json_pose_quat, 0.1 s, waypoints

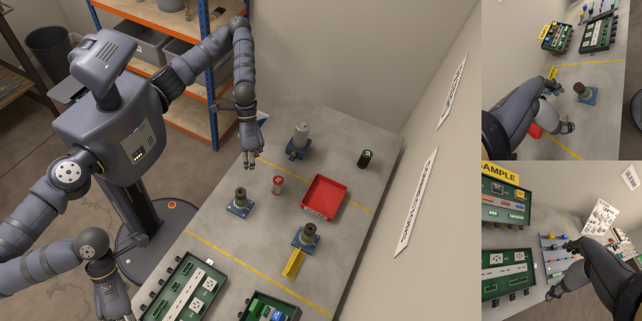R 402 -401 237, 0 0 -100, 77 -64 0, 96, tips 15 -12 123, 21 106 124, 4 106 125, -13 107 122, -28 104 102. L 412 180 207, 0 0 -100, -66 75 1, 70, tips 15 -4 124, 24 -89 125, 7 -89 125, -10 -40 66, -21 -39 59. Base. Camera 738 -434 1141, -29 51 -81, 87 50 0
{"right": {"position": [0.402, -0.401, 0.237], "rotation": [0.000, 0.906, 0.423, 0.002], "gripper": 0.096, "thumb": [0.015, -0.012, 0.123], "index": [0.021, 0.106, 0.124], "middle": [0.004, 0.106, 0.125], "ring": [-0.013, 0.107, 0.122], "little": [-0.028, 0.104, 0.102]}, "left": {"position": [0.412, 0.180, 0.207], "rotation": [0.001, 0.352, -0.936, -0.003], "gripper": 0.070, "thumb": [0.015, -0.004, 0.124], "index": [0.024, -0.089, 0.125], "middle": [0.007, -0.089, 0.125], "ring": [-0.010, -0.040, 0.066], "little": [-0.021, -0.039, 0.059]}, "base": [0.000, 0.000, 0.000]}

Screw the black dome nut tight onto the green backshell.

{"right": {"position": [0.402, -0.401, 0.238]}, "left": {"position": [0.397, 0.195, 0.213], "rotation": [0.002, 0.505, -0.863, -0.003], "index": [0.024, -0.090, 0.125], "little": [-0.021, -0.039, 0.060]}, "base": [0.000, 0.000, -0.001]}
